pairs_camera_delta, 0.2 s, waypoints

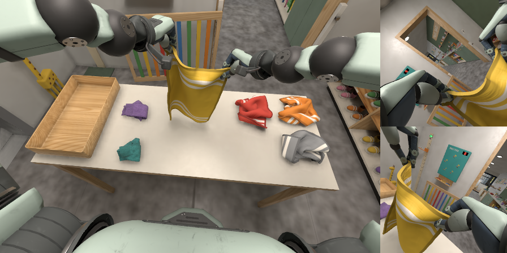R 99 -157 510, -47 33 82, -10 -94 32, 0, tips 12 33 105, 18 43 106, 2 42 106, -10 38 102. L -51 -216 464, 16 14 98, -39 92 -7, 0, tips 12 -32 106, 17 -45 106, 2 -40 107, -11 -38 102. Base. Head 5 58. Camera 686, 0 -53 -85

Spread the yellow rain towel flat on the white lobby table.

R: position x=+7 y=-21 z=-6 rotation rx=+4.9 ry=+6.8 rz=-1.3 grip=+1 thumb thumb_x=+4 thumb_y=+33 thumb_z=-17 index index_x=-2 index_y=-21 index_z=-10 middle middle_x=+1 middle_y=-10 middle_z=-6 ring ring_x=+0 ring_y=+0 ring_z=+0 | L: position x=-1 y=-8 z=+9 rotation rx=+0.4 ry=-0.6 rz=-2.0 thumb thumb_x=+4 thumb_y=-35 thumb_z=-18 index index_x=-1 index_y=+19 index_z=-8 middle middle_x=+2 middle_y=+12 middle_z=-7 ring ring_x=+0 ring_y=+0 ring_z=+0 | base forward=+0 left=+0 turn_left=+0.0
